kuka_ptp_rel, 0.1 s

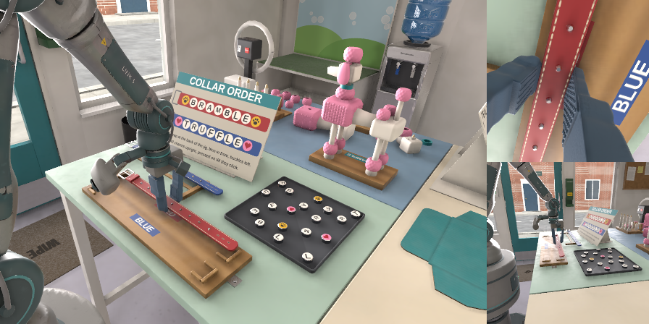R joints -19 15 128 -1 35 -71, 423 130 854, 5 0 -100, -100 -1 -5, 27. Torso joints 67. Base. Camera 44 -446 1370, 66 56 -50, 66 -75 4

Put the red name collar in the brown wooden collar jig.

PTP_REL {A1 -0.16, A2 -0.09, A3 0.59, A4 0.01, A5 -0.65, A6 0.26}
GRIP(15.7)
